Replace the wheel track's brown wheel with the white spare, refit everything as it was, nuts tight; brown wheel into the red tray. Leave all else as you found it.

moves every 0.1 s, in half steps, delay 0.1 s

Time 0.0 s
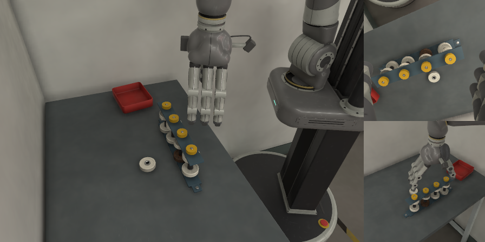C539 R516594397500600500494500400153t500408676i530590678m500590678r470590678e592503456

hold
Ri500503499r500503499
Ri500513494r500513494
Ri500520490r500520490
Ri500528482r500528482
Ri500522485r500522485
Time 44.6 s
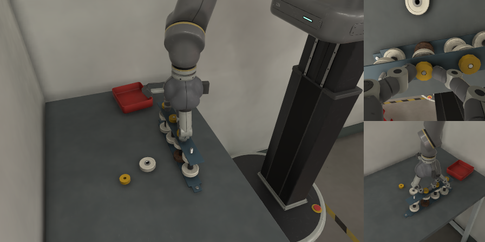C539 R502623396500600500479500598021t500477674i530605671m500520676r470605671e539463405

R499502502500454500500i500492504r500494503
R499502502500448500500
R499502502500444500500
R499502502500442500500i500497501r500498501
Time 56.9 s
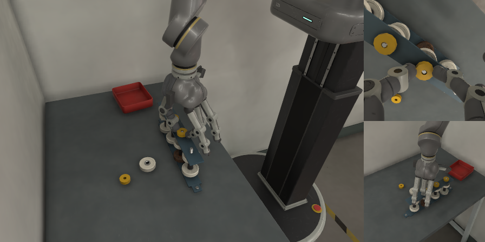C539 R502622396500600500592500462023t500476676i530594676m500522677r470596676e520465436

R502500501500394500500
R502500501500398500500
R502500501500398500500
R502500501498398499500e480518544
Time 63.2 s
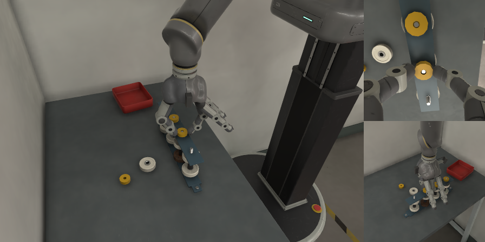C539 R502623396500600500598500518024t500474676i530620661m500521677r470624658e557472384

R500498500500482500500t500512496i500493505m500485494r500492506
R500498500500458500500i500494504m500485495r500492506
R499498502500430500500i500495503r500492505
R499498502500406500500i500493504r500492505
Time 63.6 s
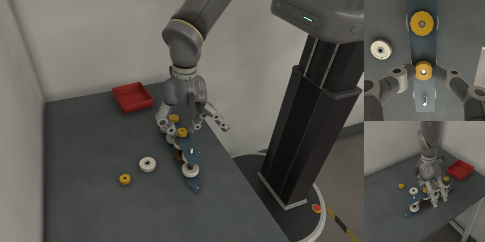C539 R502623396500600500592500540023t500475675i530611668m500521677r470614666e554470387

R500498500500394500500i500492505r500492505
R500498500500392500500i500492504r500492505
R499498502500394500500i500493504r500492505
R500498500500394500500r500492504
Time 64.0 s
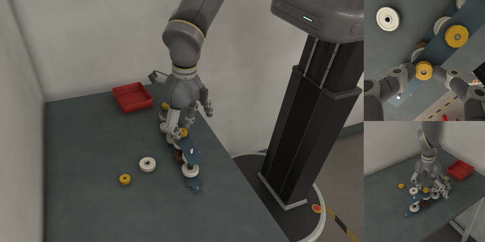C539 R502623396500600500535500594023t500475675i530602673m500521677r470604672e547465396

R500498500500392500500i500495502r500494503
R500498500498392499500
R499498502498394499500r500496502
R499498502500394500500i500498501r500497501
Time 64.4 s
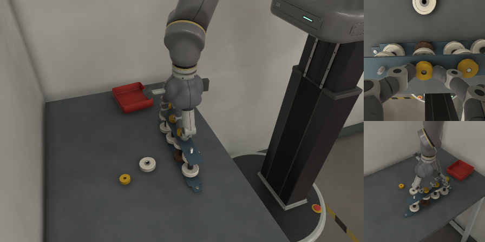C539 R502622396500600500463500593023t500475675i530597676m500521677r470597675e541463402

R500498500500394500500
R500498500500394500500
R500498500500394500500
R500498500500394500500
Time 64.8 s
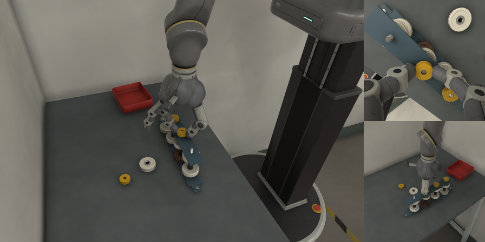C539 R502622396500600500403500525023t500475675i530595676m500521677r470594676e535461411

R500498500501394498500
R500498500501394498500
R500498500500394500500
R500498500498394499500
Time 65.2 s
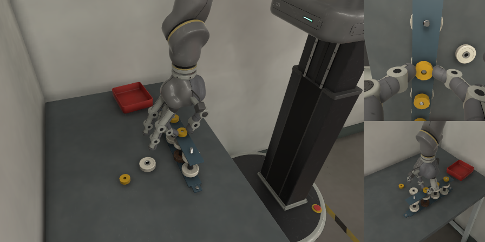C539 R502622396500600500416500446023t500475675i530595676m500521677r470594676e531461418

R500498500500394500500
R500498500500394500500
R502498501500394500500
R502498501500394500500
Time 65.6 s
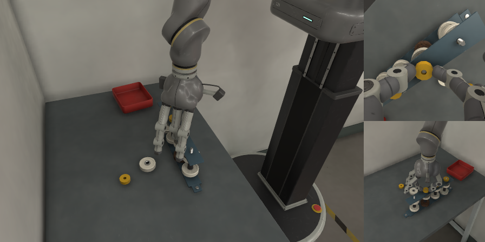C539 R502622396500600500483500401023t500475675i530595676m500521677r470594676e526462425

R502498501501392498500
R502498501501392498500
R502498501500394500500
R502498501500394500500
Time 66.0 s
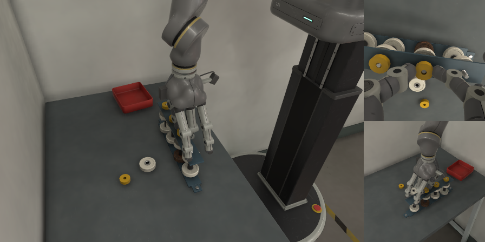C539 R502622396500600500562500421023t500475675i530595676m500521677r470594676e522464433

R502498501500394500500
R502498501500394500500
R502498501500394500500
R502498501500396500500
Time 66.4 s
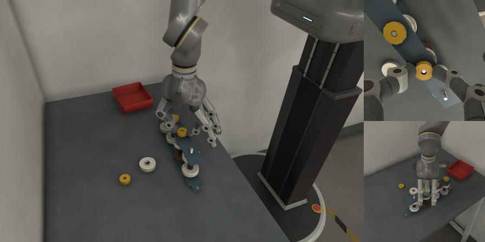C539 R502622396500600500600500492023t500475675i530595676m500521677r470594676e518466441

R502498501500398500500
R501500503500398500500e482518541
R500500500498412499500e480524544
R499500502498432499500
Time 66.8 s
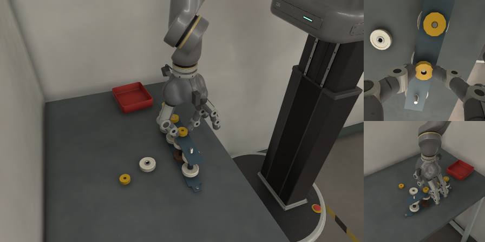C539 R502622396500600500576500565023t500475675i530595676m500521677r470594676e514470449

R500498500500458500500
R503496499500484500500
R500494500
hold
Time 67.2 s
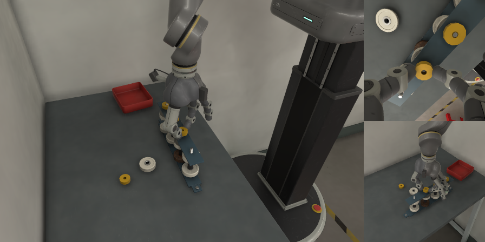C539 R502621396500600500556500583023t500475675i530595676m500521677r470594676e514470450

hold
hold
R500484500
R499466502500504500500
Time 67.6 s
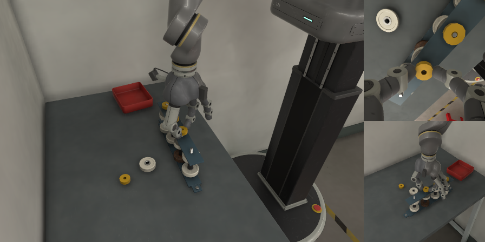C539 R502621396500600500557500582023t500475675i530595676m500521677r470594676e514469451

R488462499500524500500
R473470497500550500500
R457488493500578500500e498502499
R446502490500598500500
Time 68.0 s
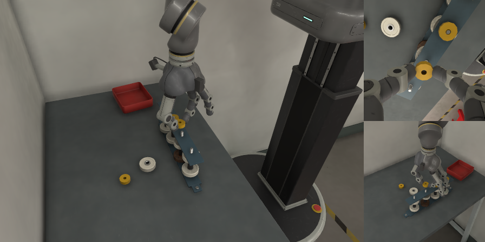C539 R499614396500600500572500570023t500475675i530595676m500521677r470594676e517466452

R442512492500604500500
R443516491500604500500
R443518491500606500500
R442520492502606501500
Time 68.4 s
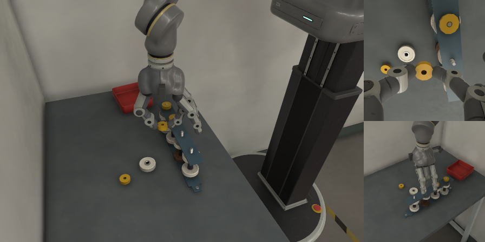C539 R485616394501600500599499488023t500475675i530595676m500521677r470594676e514470447

R444520494502606501500
R442518492499606502500
R442518492499606502500
R442522492500604500500
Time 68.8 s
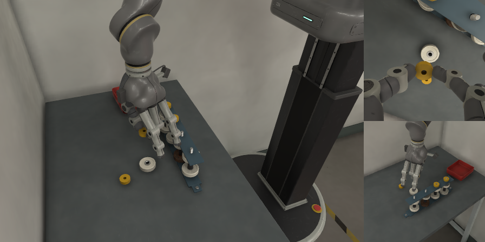C539 R473621392500600500558500419023t500475675i530595676m500521677r470594676e512476440

R445532492500604500500
R445546492501604503500
R452566492501588503500
R465584495499566502500
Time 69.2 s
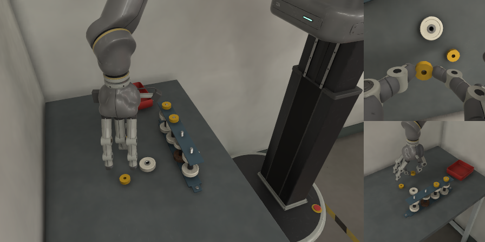C539 R460630390500600500483500401023t500475675i530595676m500521677r470594676e509489431

R479580498499538502500e483574486
R493562500499514502500
R500540500499502502500
R503522499
